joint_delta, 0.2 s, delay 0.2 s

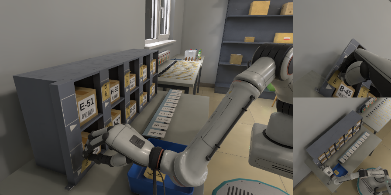R joints -63 50 84 -145 80 120, 623 629 119, 83 17 -53, 52 11 85, 0, tips 22 62 175, 33 77 178, 10 77 177, -14 58 84, -30 58 76. Torso joints 378. Base. Camera 249 925 485, 48 -80 -36, -85 -52 1

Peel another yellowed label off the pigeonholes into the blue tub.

R472328650654404461500t504531485i496482492m498486493r499501497l500501497 B500500500
